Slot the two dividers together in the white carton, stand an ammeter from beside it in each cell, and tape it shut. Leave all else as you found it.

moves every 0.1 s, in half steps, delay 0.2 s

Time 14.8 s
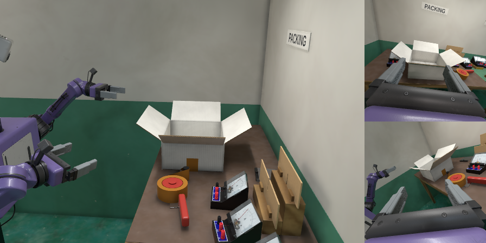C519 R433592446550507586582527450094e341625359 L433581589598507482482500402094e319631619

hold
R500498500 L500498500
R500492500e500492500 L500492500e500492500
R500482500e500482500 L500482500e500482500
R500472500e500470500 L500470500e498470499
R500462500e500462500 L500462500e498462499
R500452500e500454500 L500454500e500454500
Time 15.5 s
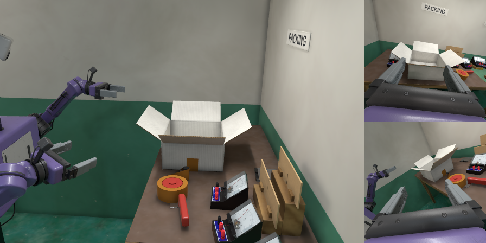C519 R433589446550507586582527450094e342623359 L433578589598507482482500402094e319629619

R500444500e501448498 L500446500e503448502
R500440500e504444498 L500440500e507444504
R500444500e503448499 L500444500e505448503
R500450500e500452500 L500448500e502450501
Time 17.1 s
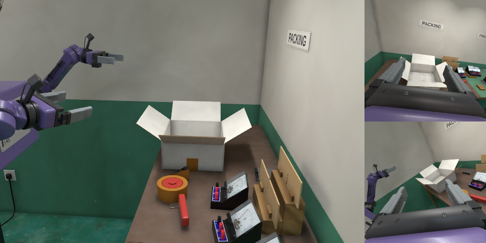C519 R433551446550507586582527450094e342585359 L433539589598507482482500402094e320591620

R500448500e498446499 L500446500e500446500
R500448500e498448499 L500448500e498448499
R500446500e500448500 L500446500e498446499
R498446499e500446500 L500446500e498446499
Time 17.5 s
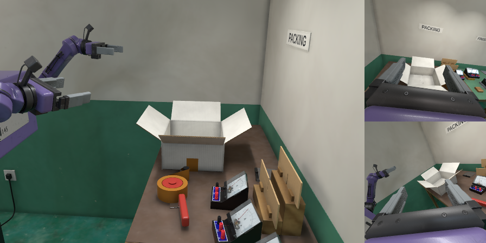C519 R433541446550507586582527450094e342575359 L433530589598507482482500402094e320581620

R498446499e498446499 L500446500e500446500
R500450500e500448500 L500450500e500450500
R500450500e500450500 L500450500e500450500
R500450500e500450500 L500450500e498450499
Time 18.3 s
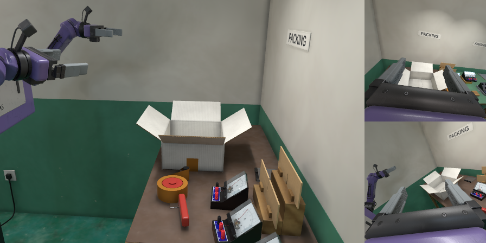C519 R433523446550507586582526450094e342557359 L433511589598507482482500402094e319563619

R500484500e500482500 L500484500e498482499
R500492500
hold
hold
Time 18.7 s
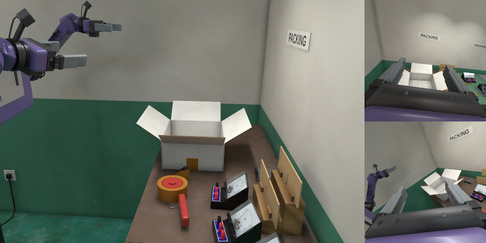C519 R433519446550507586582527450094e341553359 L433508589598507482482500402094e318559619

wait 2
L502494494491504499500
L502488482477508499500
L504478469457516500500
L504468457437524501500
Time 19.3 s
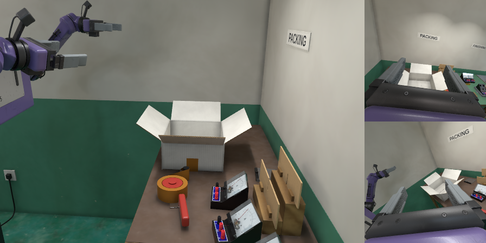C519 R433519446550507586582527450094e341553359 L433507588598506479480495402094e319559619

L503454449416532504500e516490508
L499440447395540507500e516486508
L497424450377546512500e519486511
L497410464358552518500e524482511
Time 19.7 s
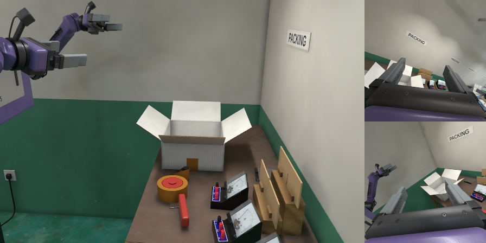C519 R433519446550507586582527450094e341553359 L434500579592493462464451421094e322557621

L498398484342558524500e526484512
L504392515327564532500e528480512
L515396546315570535500
L532408582305574540500
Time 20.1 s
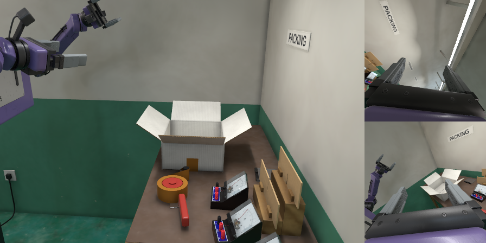C519 R433519446550507586582527450094e341553359 L434483575580463453462408508094e326554623

L551436611296576542500
L570472633290574540500
L585514646286568540500e537476510
L596562648284558536500e535470509
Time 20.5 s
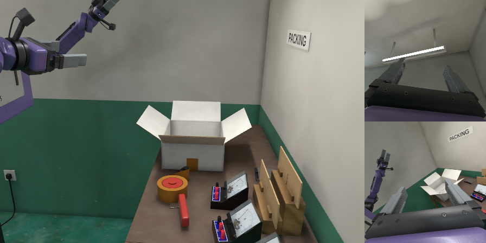C519 R433519446550507586582527450094e341552359 L441469592577439482509481598094e333550625

L598608638285546534500e537468506
L591646616289530532500e534470506
L575674586295512529500
L555696554306496532500
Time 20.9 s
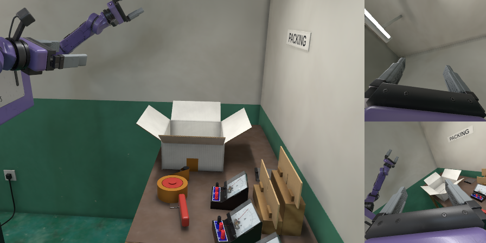C519 R433519446550507586582526450094e341552359 L458485617590465526526591534094e339545626

L533700522321482534500
L509696497339470537500
L487682477360462541500
L471664464380458543500
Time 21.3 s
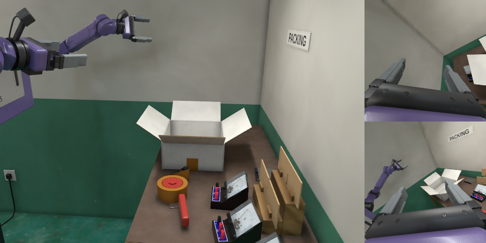C519 R433519446550507586582527450094e341553359 L466520624588525539510571431094e345540626

L461640457399458543500
L458612455420462540500
L460584459438468535500
L466558468458476527500
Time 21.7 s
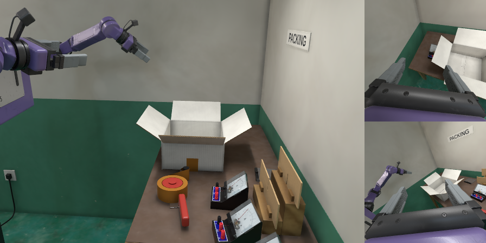C519 R433519446550507586582527450094e341553359 L460546617567569527521517404094e348538626

L477534480473484518500
hold
hold
hold
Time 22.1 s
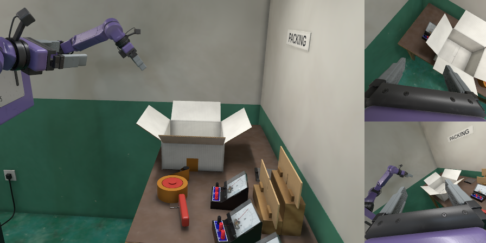C519 R433519446550507586582527450094e341553359 L455554612554582518532500405094e350537626

L501500498500500500500
B505500503
B515500507
B526500513
B537501519
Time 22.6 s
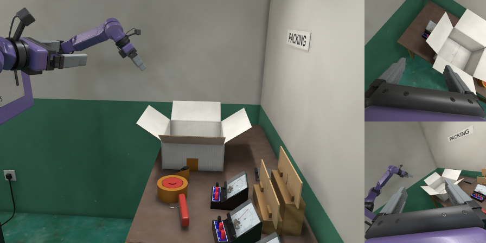C519 R434519446550507586583526450094e345553359 L456554613554582519533500405094e352537626

B546501525
R509502504 L505504503 B554501527
B560502529
B564502533
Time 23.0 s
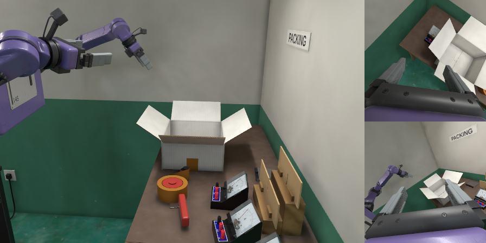C519 R454519453545507589585527455094e373553362 L466554621553582522538500408094e361537629

B566502534
B567502533
L501500503 B566502533
B562502531
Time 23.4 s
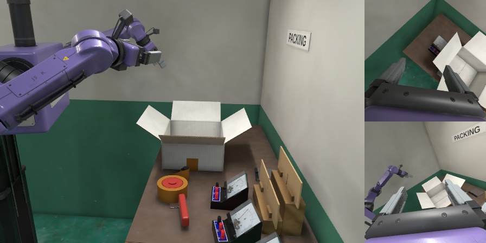C519 R485519468535507593589527464094e414552369 L480554636551582527547500412094e375537633

L497498501 B556502528
B548501524
B539501518
B529501514
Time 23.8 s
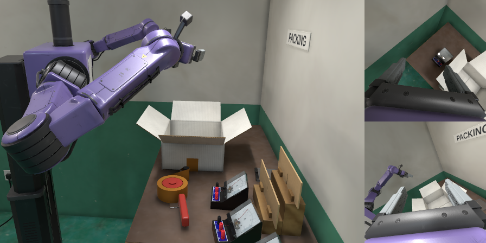C519 R514519485527507596592527473094e449552378 L492555651548582531555500417094e387537638

L495496497 B519501510
hold
hold
R492498494
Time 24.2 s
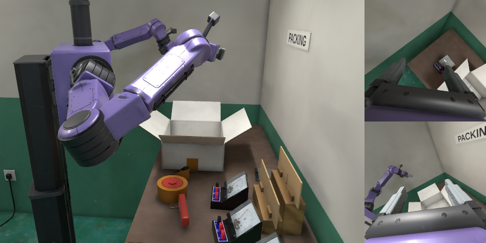C519 R525519492523507597593527476094e462552382 L498555658546582533558500419094e392537640

L497498498
hold
hold
hold
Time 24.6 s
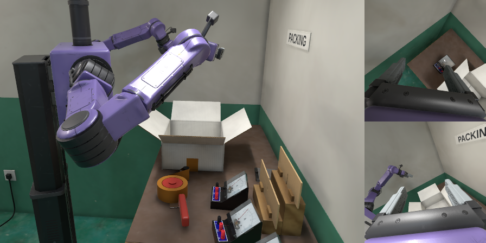C519 R523519491523507597593526476094e461553382 L497554657547582533558500419094e392537640

hold
hold
hold
hold
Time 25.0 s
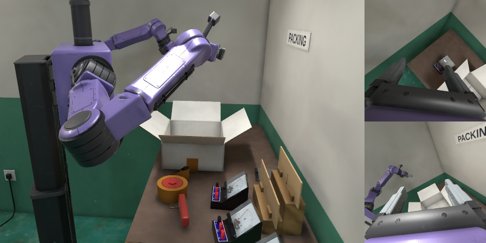C519 R524519491523507597593527476094e461553382 L497554657547582533558500419094e392537640

R502500501
R503502499497500501460 L502502497497498501460 B500500500
R516512491484500502460 L512512472489490502460
R533526483471500504460 L522522445479480506460
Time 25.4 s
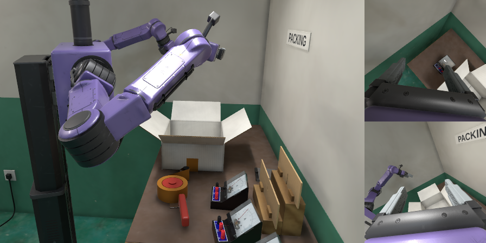C519 R524519491523507597593527476091e461552382 L497555657547582533558500419094e392537640

R548536479461498505480 L532530427474474509473
R553542478457498507500 L536534421471470512500
R553542475455498506500 L536534421471470512500
R551540474455498506500 L534534420471468512500
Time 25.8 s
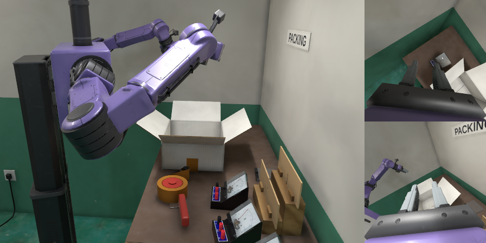C519 R530524489522524594593524472034e466545382 L501558648540587528568493427034e400531641

R551542474456498504500 L532532420473468511500
R552542472456498504500 L532532420474468514500
R556546470455498506500 L533532421476468515500
R560546468455496506500 L536532421476468515500
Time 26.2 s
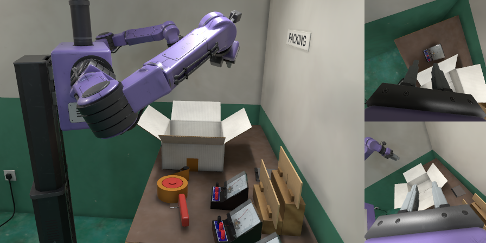C519 R539531484519550585593519468034e473535385 L507564634528594519582487444034e412525640

R561548466455496506500 L534532420478468514500
R563550463456494504500 L533530421478466514500
R565556460456494504500 L532530420479466517500
R570562456456492504500 L532530420481466518500
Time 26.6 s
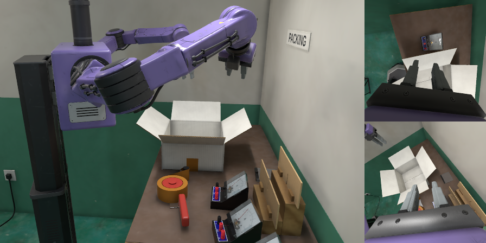C519 R550540479515572568593513466034e481525391 L513570619516598510592489463034e426522637

R577570453457490503500 L534530420482466519500
R579580450461488501500 L533528426483468518500
R578590448469486499500 L523520448488478511500
R569596447481484497500 L509510475494490506500
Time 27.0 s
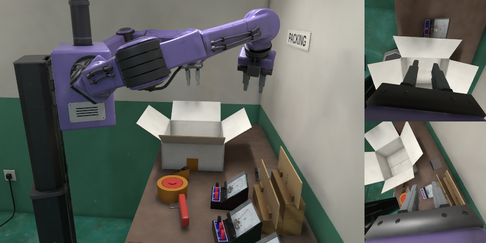C519 R563551471509587548595507469034e490517400 L519576605503600500599497485034e440522631

R552604451494484494500
R536610454506482492500
R513618458514480493500
R499620461519480493500
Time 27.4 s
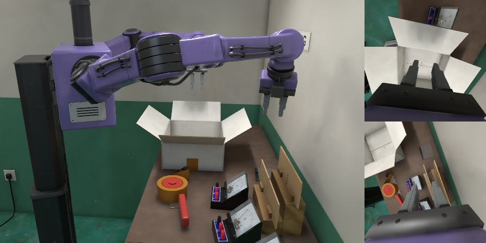C519 R575569462506592539598503478034e495520404 L521578600499600497600500492034e442522630

R487624469516482494500
R482616476511486495500
R484580487
hold
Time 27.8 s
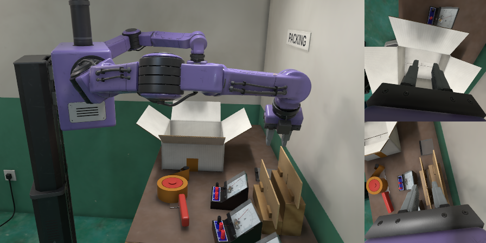C519 R575591455504587549600500490034e494530400 L521578600500600497600500492034e442522630

R498508499
R500500500
hold
R500506500
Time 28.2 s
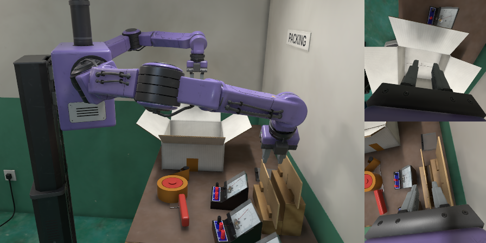C519 R573598454504587550600500492034e494531399 L521578600500600497600500492034e442522630

R501534503
R500568507
R501592510502498501500
R503596509
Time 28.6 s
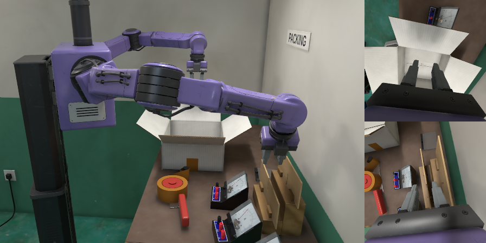C519 R573602454504587550600500492034e495533400 L521578600500600497600500492034e442522630

R503584507
R501566503
R500538500
R497520501
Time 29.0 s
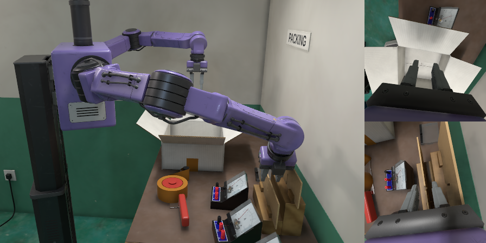C519 R574618456503586550600500493034e499537404 L521578600500600497600500492034e442522630

R502506501500500500497
hold
R500500500499500502497
R500498500500500500497 L498498499
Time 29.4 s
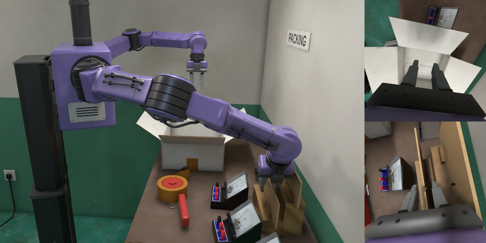C519 R574622456503586550600500493031e500538404 L521578600500600497600500492034e442522630

R500500500500500500497
R500500500500500500497
R500500500500500500497
R500500500500500500497
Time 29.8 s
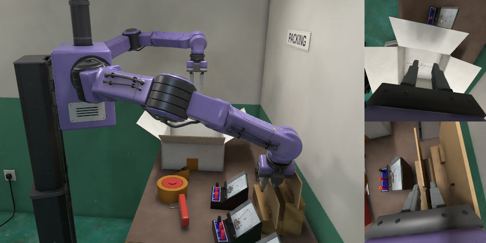C519 R574622456503586550600500493025e500539405 L521578600500600497600500492034e442522630

R500498500500500500497
R500500500500500500497
R500500500500500500497
R500500500500500500497
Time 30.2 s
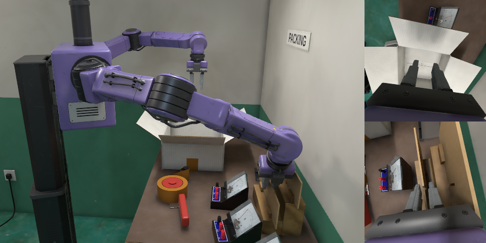C519 R574622456503586550600501493019e500538405 L521578600500600497600500492034e442522630

R500500500500500500497
R498500499500500500497
R498500499500500500497
R498500499500500500497
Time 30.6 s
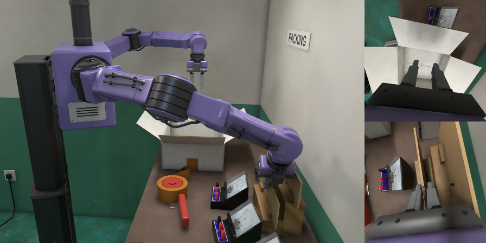C519 R574622456503586550600501493013e500539405 L521578600500600497600500492034e442522630

R500498500500500500497
hold
R499500502500500500497
R499500502
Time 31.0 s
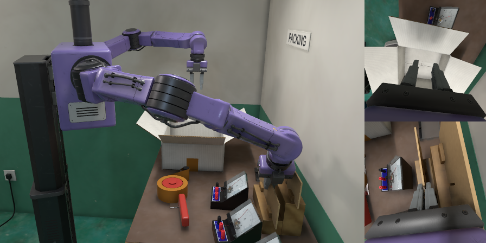C519 R574622456503586550600501493008e500538405 L521578600500600497600500492034e442522630

hold
hold
R500470500
R500440500
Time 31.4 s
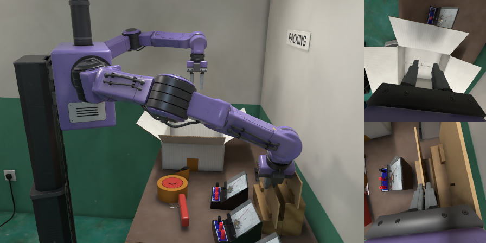C519 R574622456503586550600501493007e500538405 L521578600500600497600500492034e442522630

R499408504
R491396513500502500500
R479398539
R464408568500504500500
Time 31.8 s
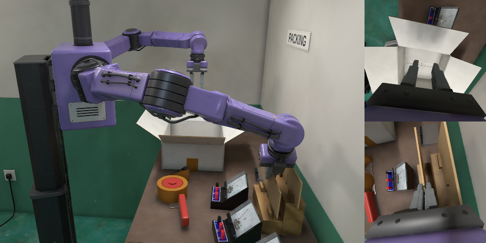C519 R573608457503586550600500493007e497534402 L521578600500600497600500492034e442522630

R454418590500504500500
R450420596500506500500
R449422598500506500500
R449426598500506500500
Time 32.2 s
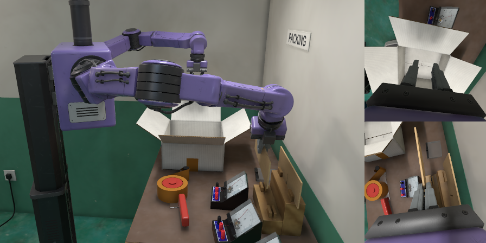C519 R566592471505587550599500490007e494529399 L521578600500600497600500492034e442522630

R447434601500506500500
R445444608500506500500
R442458613500506500500
R441472617500506500500
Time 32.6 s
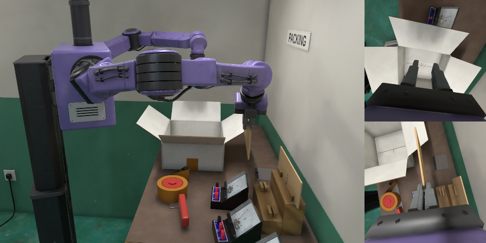C519 R557580489507587549599500486007e495523402 L521578600500600497600500492034e442522630

R438482618502506501500
R438488618502506501500
R438494618502508501500
R440500619500508500500
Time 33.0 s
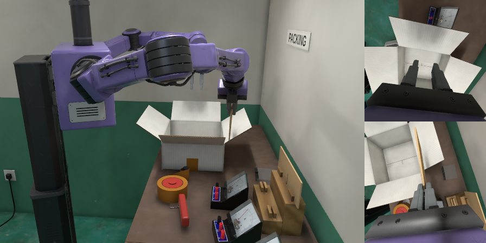C519 R546576510509587549598500482007e500517411 L521578600500600497600500492034e442522630

R440504619501506498500
R441510617501506498500
R441522614503506499500
R442536613502508501500
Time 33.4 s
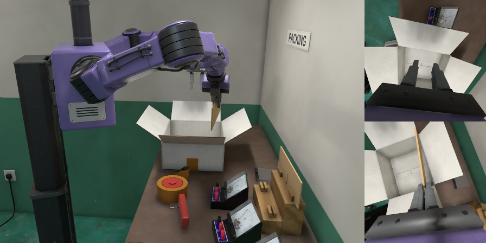C519 R535577531511587548598500478007e506511426 L521578600500600497600500492034e442522630

R445550608
R449562605501506498500
R452574598501506498500
R456576588501506498500e506516610
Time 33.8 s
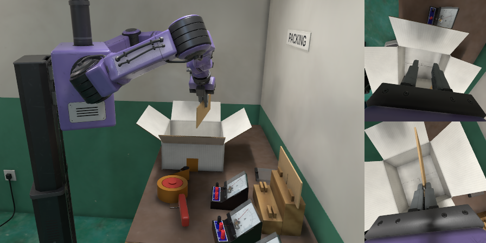C519 R525585551513587548597500474007e510509446 L521578600500600497600500492034e442522630

R471554558 Le502506501
R487528527
hold
hold
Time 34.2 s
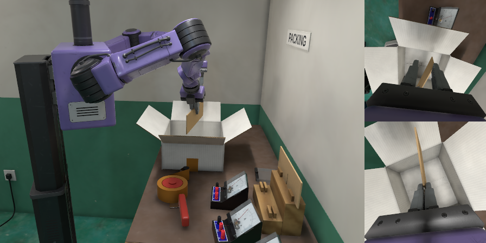C519 R518595563514587547596499472007e511512460 L521578600499600496600500492034e442523630

hold
hold
hold
R500532500500498500500
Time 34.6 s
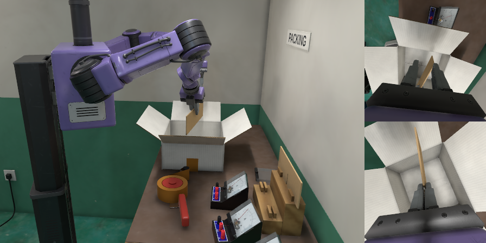C519 R519595563515587548596500472007e511512460 L521578600500600497600500492034e442523630

R500564500502496501500 L499506497
R498586499502492501500 L501538488
R500588500502486501500 L500576478
R500582500500480500500 L497602472
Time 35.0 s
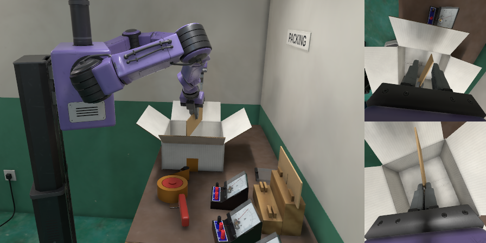C519 R519604563513587548596500474007e512517462 L521579599500600497600500492034e443524630

R500578500500474500500 L497610469
R498574499500476500500 L498610467
R498572499500480500500 L497608469
R498568499 L496606473
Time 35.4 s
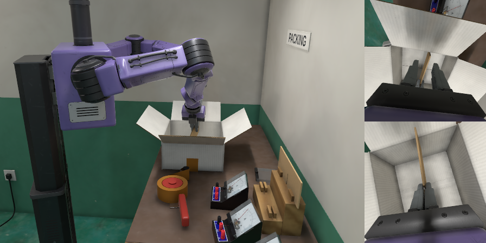C519 R519618563506587550599500487007e515527464 L521598594499600497600500492034e445531630

R500560500 L496604481
R500548500 L498600489
R498536499 L499594497
R500520500 L500580500
